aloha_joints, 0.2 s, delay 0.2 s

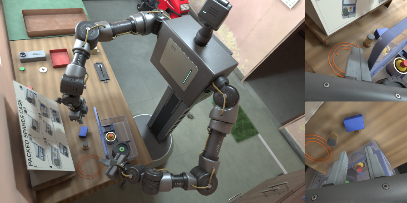R joints 89 9 -109 67 -71 17 8, 574 -100 192, -14 11 -98, -62 -79 0, 32. L joints 40 39 -48 92 -47 -6 -131, 588 143 177, 37 -73 -57, -89 -45 0, 0. Torso joints 851. Base. Camera 761 367 1169, -49 -32 -81, -78 57 26
[0.697, 0.674, -0.835, 1.610, -0.818, -0.102, -2.293, 0.00, 1.560, 0.155, -1.902, 1.175, -1.236, 0.290, 0.140, 0.29, 0.851, 0.000, 0.000, 0.000]

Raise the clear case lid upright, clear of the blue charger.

[0.754, 0.701, -0.811, 1.698, -0.885, -0.124, -2.181, 0.00, 1.568, 0.154, -1.905, 1.179, -1.238, 0.297, 0.145, 0.29, 0.808, 0.000, 0.000, 0.000]
